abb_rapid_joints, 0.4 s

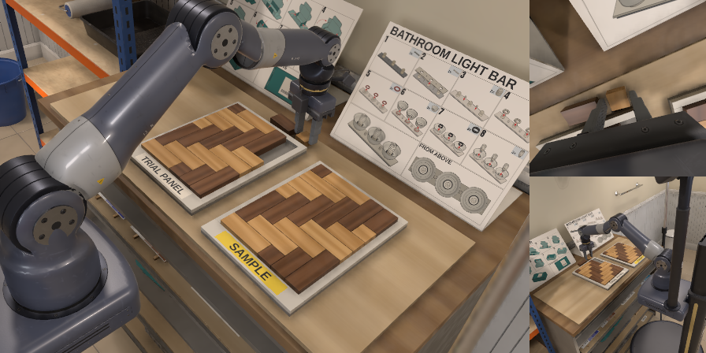R joints -2 65 40 0 74 9, 695 17 38, 0 0 -100, -14 -99 0, 43. Torso joints 526. Base. Camera -104 -591 741, 56 51 -65, 72 -69 8
MoveAbsJ [-1.5,65.2,40.4,0.0,74.2,9.3], vmax, fine, tool0;
g_MoveTo 42.8;
Set_torso [526.3];
Set_base [0.0,0.0,0.0];

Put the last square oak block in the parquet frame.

MoveAbsJ [-1.5,65.4,40.0,-0.1,74.5,9.3], vmax, fine, tool0;
g_MoveTo 0.5;
Set_base [-0.1,0.2,0.0];
